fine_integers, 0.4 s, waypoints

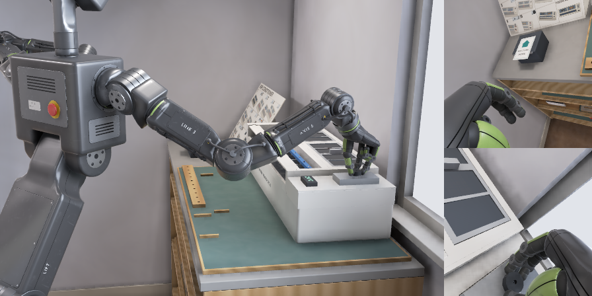R 416 -681 195, 0 0 -100, 95 -33 0, 17, tips 15 30 124, 27 61 125, 6 64 125, -10 43 56, -22 42 51. L 410 248 249, 1 1 -100, -100 1 -1, 47, tips 15 -16 125, 24 -78 126, 6 -78 126, -10 -40 66, -21 -39 59. Base. Camera -948 -1238 639, 78 57 -26, 60 -80 1
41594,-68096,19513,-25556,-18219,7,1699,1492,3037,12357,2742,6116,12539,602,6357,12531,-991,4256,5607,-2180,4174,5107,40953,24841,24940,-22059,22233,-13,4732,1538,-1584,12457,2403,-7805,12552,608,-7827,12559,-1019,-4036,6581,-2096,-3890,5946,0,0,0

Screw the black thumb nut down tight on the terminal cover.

41646,-67908,19552,-27028,-15939,129,284,2194,6304,10895,2102,4272,11754,541,4587,11678,-983,4212,5621,-2124,4117,5150,40994,24905,24908,-22066,22241,-38,4725,1534,-1543,12455,2402,-7865,12552,604,-7900,12567,-1034,-4054,6570,-2058,-3887,5939,6,2,3
